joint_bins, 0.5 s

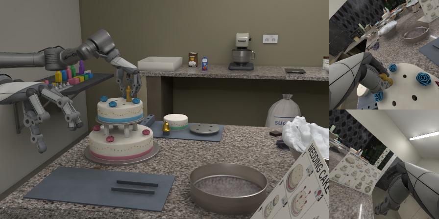R joints 77 97 -70 101 -142 55 -105, 686 -563 322, 49 -29 -82, 71 -41 57, 89, tips 10 -2 134, 26 103 135, 7 104 135, -11 44 71. L joints 73 48 -55 93 57 -78 51, 776 167 242, 0 -1 -100, -99 14 0, 11, tips 16 -35 134, 26 -62 136, 7 -63 135, -11 -47 60. Torso joints 733. Base. Camera 874 -1222 547, 3 96 -26, 100 -4 -1

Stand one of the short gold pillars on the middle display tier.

128 128 128 128 128 128 128 218 128 128 128 128 128 128 128 128 128 128 128 128 128 128 128 129 128 128 128 49 127 134 128 128 121 128 128 123 128 128 129 129 128 128 128 128
